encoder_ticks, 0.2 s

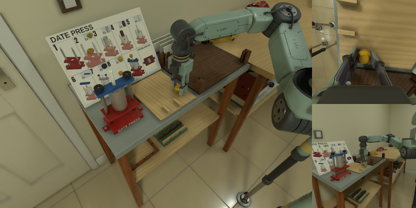R joints 66 105 -82 120 -72 89 151, 632 -25 37, 0 0 -100, 99 -10 0, 35. Torso joints 607. Base. Camera 331 482 575, 44 -51 -74, -78 -62 -4
2798,3248,1118,3413,1225,3063,3767,35,607,0,0,2048

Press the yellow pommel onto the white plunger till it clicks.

2797,3250,1121,3411,1228,3065,3767,0,607,0,0,2048
